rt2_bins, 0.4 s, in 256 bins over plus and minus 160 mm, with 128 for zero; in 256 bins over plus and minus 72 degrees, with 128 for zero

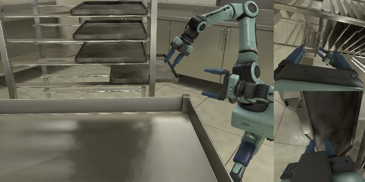R 91 -495 909, 35 -42 -84, 54 -64 54, 36. L 188 -258 892, 10 -100 1, -2 1 100, 94. Camera 1202 145 1297, -73 -56 -39, -61 80 0

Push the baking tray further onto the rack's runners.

0 150 101 129 111 115 129 158 128 128 128 128 128 128 0
